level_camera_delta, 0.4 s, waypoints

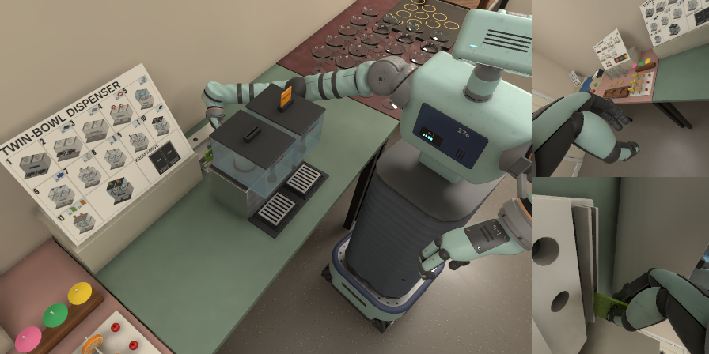R -181 956 865, -50 61 -61, 77 0 -64, 0, tips 13 32 104, 21 44 106, 6 45 105. L 255 499 233, -1 100 0, 98 1 20, 26, tips 13 -20 105, 20 -58 105, 5 -59 105. Base. Camera 1807, 1 78 62, 100 -1 0

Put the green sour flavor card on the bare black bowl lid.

R500476499t501511496i498493497m499496497 L500500500500500500499t500500500i500501500m500500500 B500500500
